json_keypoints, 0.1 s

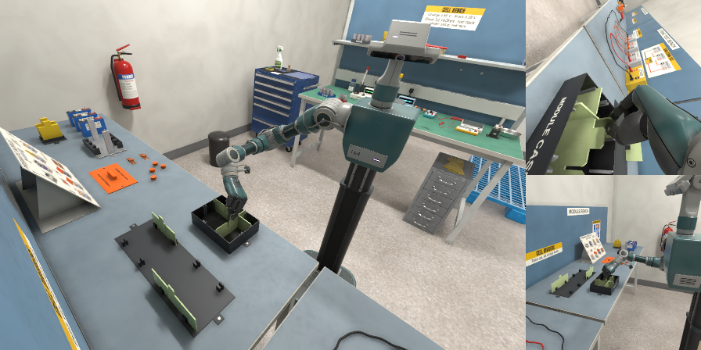R 463 -307 87, 51 8 -86, 20 96 20, 0, tips 14 38 124, 16 53 126, 7 45 62, -10 43 56, -22 42 51. Base. Camera 962 123 720, -70 -44 -56, -58 81 8
{"arm": {"points": [402.1, -316.9, 189.4, 461.3, -317.0, 84.6, 465.2, -297.8, 88.7], "thumb": [14.2, 37.6, 123.9], "index": [16.3, 53.1, 125.9], "middle": [6.5, 45.1, 62.2], "ring": [-10.2, 42.6, 56.0], "little": [-22.0, 42.3, 50.8]}, "base": [0.0, 0.0, 0.000]}

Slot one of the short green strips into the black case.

{"arm": {"points": [402.5, -317.2, 189.7, 461.7, -317.3, 84.8, 465.6, -298.1, 88.9], "thumb": [15.2, 35.6, 123.9], "index": [16.4, 54.5, 125.9], "middle": [6.5, 44.2, 62.7], "ring": [-10.5, 42.1, 55.8], "little": [-21.5, 41.8, 51.1]}}
